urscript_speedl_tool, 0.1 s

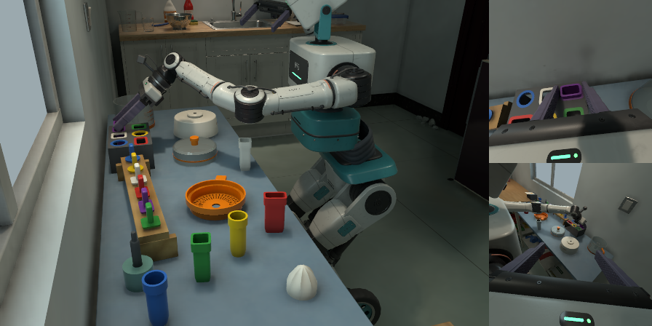R 51 208 1689, -51 42 -75, -85 -11 52, 128. L -398 447 1245, -73 66 -20, -27 0 96, 58. Base. Camera 546, 0 43 90, 100 0 0

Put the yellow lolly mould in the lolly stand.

speedl(in_tool([0.000, 0.000, 0.000, 0.00, 0.00, 0.00]), a=5) # right
rq_move(0) # right
speedl(in_tool([0.078, -0.009, -0.064, 0.00, 0.00, 0.00]), a=5) # left
rq_move(127) # left
set_base([0.000, 0.000, 0.00])
